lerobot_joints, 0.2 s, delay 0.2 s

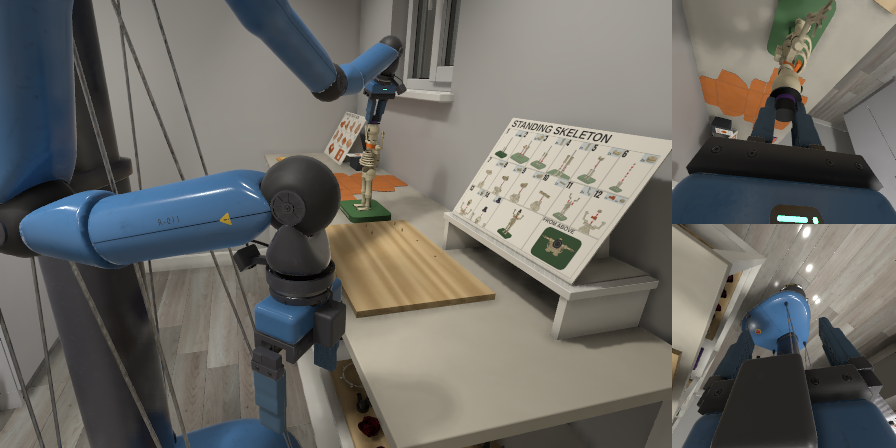R joints 5 -20 125 0 -105 18, 306 -235 138, -1 0 -100, -38 -92 0, 94. L joints 59 48 66 -19 -105 58, 345 795 343, -19 28 -94, -83 -55 0, 26. Torso joints 765. Base. Camera 381 -577 466, -11 93 -35, 99 12 2
{"right_j1.pos": 4.8, "right_j2.pos": -19.8, "right_j3.pos": 124.7, "right_j4.pos": -0.1, "right_j5.pos": -105.2, "right_j6.pos": 17.8, "right_grip.pos": 100, "left_j1.pos": 59.2, "left_j2.pos": 48.4, "left_j3.pos": 65.9, "left_j4.pos": -18.5, "left_j5.pos": -104.6, "left_j6.pos": 58.2, "left_grip.pos": 28, "t1.pos": 765.5, "forward.pos": 0.0, "left.pos": 0.0, "turn_left.pos": 0.0}

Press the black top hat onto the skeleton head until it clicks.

{"right_j1.pos": 4.8, "right_j2.pos": -19.8, "right_j3.pos": 124.7, "right_j4.pos": -0.1, "right_j5.pos": -105.2, "right_j6.pos": 17.8, "right_grip.pos": 100, "left_j1.pos": 59.2, "left_j2.pos": 48.0, "left_j3.pos": 65.6, "left_j4.pos": -18.5, "left_j5.pos": -104.0, "left_j6.pos": 58.4, "left_grip.pos": 39, "t1.pos": 765.5, "forward.pos": -0.1, "left.pos": 0.2, "turn_left.pos": 0.0}
